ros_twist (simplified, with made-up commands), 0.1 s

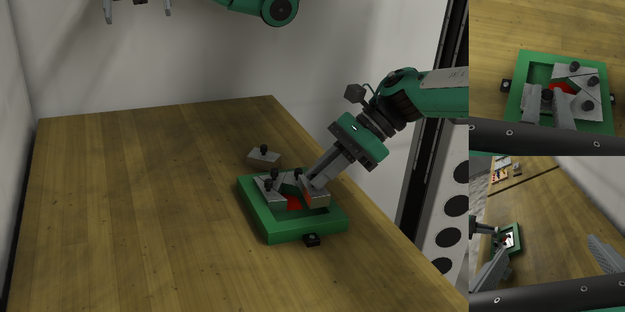R 608 -16 303, -9 87 -48, 99 4 -12, 110. L 286 287 83, 72 13 -68, 18 -98 0, 15. Camera 482 982 522, -7 -87 -49, -100 7 1

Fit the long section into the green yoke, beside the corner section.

right_twist: {linear: {x: 0.000, y: 0.000, z: 0.000}, angular: {x: 0.00, y: 0.00, z: 0.00}}
right_gripper: {position: 0.110}
left_twist: {linear: {x: 0.002, y: 0.002, z: -0.013}, angular: {x: -0.01, y: 0.02, z: -0.04}}
left_gripper: {position: 0.000}
